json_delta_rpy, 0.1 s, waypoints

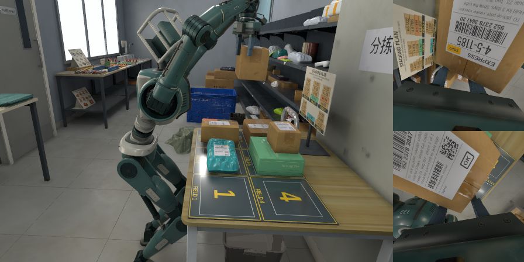R 393 -107 1259, -4 -3 -100, 67 -75 0, 53. L 462 77 1256, 37 3 -93, -93 1 -37, 44. Base. Camera 229 -1252 1307, -2 94 -34, 100 3 3

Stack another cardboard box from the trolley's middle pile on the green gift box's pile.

{"right": {"position": {"x": 30.0, "y": 1.0, "z": -30.0}, "rotation": {"roll": 0.2, "pitch": -0.1, "yaw": 2.4}, "grip": 0.44}, "left": {"position": {"x": 30.3, "y": -9.0, "z": -30.0}, "rotation": {"roll": -0.1, "pitch": -0.1, "yaw": 1.0}, "grip": 0.39}, "base": {"forward": -0.5, "left": 0.0, "turn_left": 0.0}}
